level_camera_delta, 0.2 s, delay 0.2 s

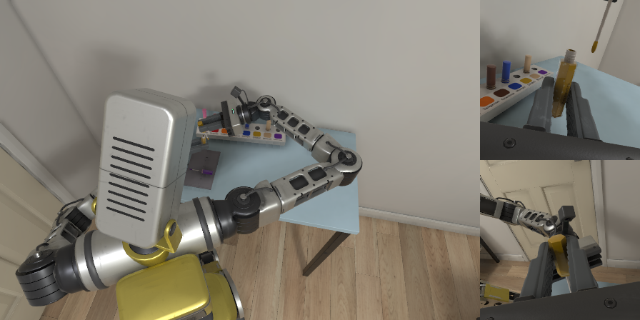R -95 731 608, -96 25 -16, -15 3 99, 16. L -99 849 624, 94 0 34, 34 0 -94, 15. Base. Camera 999, 3 84 55, 100 -3 0

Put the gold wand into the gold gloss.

R512490510499500529484 L509500494500500500485 B500500500
